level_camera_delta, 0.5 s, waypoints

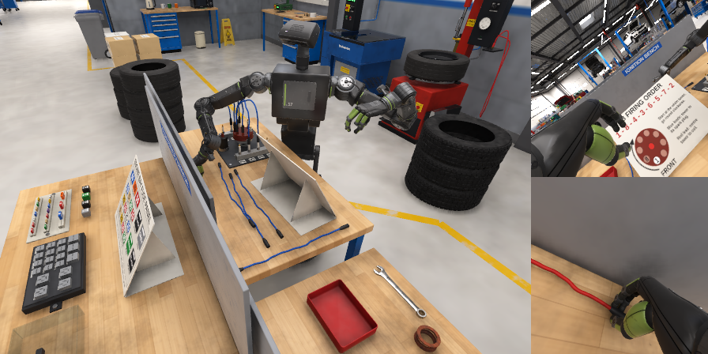R -345 863 1149, 1 100 -2, -97 1 -24, 10, tips 16 34 124, 24 58 125, 7 60 125, -10 40 61, -21 40 55. L 341 516 1024, -42 90 -9, 87 43 25, 26, tips 15 -26 125, 24 -67 125, 6 -67 125, -10 -40 66, -22 -39 59. Base. Camera 1708, 0 59 81, 100 0 0

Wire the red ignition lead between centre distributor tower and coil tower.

R501436502498490501490t502518493i498490496m499491496r500500497l500501496 L479489498482506501500t500500500i500500501m500499500r500500499l500500500 B500500500
